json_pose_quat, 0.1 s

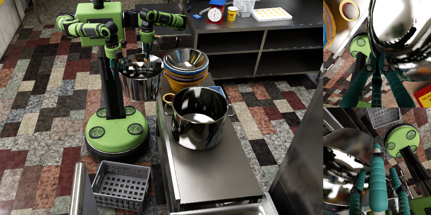R 527 96 1149, -1 8 -100, -4 -100 -8, 62. L 413 260 1150, 13 -5 -99, 93 -33 14, 6. Camera 1793 166 1999, -74 10 -67, 12 99 1
{"right": {"position": [0.527, 0.096, 1.149], "rotation": [0.038, -0.999, 0.022, 0.005], "gripper": 0.062}, "left": {"position": [0.413, 0.260, 1.150], "rotation": [0.057, 0.814, 0.577, 0.040], "gripper": 0.006}}

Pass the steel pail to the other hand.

{"right": {"position": [0.527, 0.097, 1.143], "rotation": [0.039, -0.999, 0.022, 0.005]}, "left": {"position": [0.413, 0.260, 1.153], "rotation": [0.066, 0.813, 0.577, 0.047], "gripper": 0.000}}
